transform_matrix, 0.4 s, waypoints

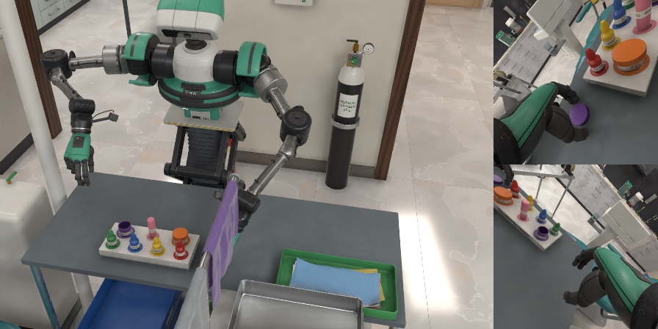R 484 -246 145, 1 0 -100, 99 17 1, 56, tips 15 11 124, 23 82 125, 6 82 125, -10 40 66, -22 39 59. L 656 220 16, 1 0 -100, -82 57 0, 61, tips 15 -9 125, 23 -85 126, 6 -85 126, -10 -40 66, -21 -39 59. Base. Camera 1620 497 1115, -79 -16 -59, -20 98 1
right matrix: -0.170 0.985 0.007 0.484 0.985 0.170 0.001 -0.246 0.000 0.007 -1.000 0.145; gripper: 0.056; thumb: 0.015 0.011 0.124; index: 0.023 0.082 0.125; middle: 0.006 0.082 0.125; ring: -0.010 0.040 0.066; little: -0.022 0.039 0.059
left matrix: -0.572 -0.820 0.008 0.656 -0.820 0.573 0.004 0.220 -0.008 -0.004 -1.000 0.016; gripper: 0.061; thumb: 0.015 -0.009 0.125; index: 0.023 -0.085 0.126; middle: 0.006 -0.085 0.126; ring: -0.010 -0.040 0.066; little: -0.021 -0.039 0.059
base: 0.000 0.000 0.000

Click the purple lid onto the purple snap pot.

right matrix: -0.180 0.984 0.006 0.484 0.984 0.180 -0.001 -0.246 -0.002 0.006 -1.000 0.145; thumb: 0.015 0.012 0.124; middle: 0.006 0.083 0.125; ring: -0.010 0.041 0.066; little: -0.021 0.040 0.058
left matrix: -0.567 -0.824 0.009 0.656 -0.824 0.567 0.004 0.220 -0.009 -0.005 -1.000 0.016; gripper: 0.052; thumb: 0.015 -0.014 0.125; index: 0.023 -0.082 0.126; middle: 0.006 -0.080 0.126; little: -0.022 -0.039 0.058
